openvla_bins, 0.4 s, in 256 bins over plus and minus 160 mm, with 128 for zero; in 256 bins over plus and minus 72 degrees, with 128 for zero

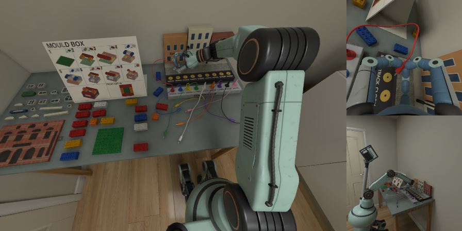R 3 -289 675, -84 8 54, 16 -91 39, 5, tips 0 -13 132, 6 6 130, -6 8 130. Base. Camera 552, 0 -50 -87

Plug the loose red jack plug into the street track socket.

129 141 153 128 128 128 0 128 128 128 128 127 128 127 127 129 128 128 128
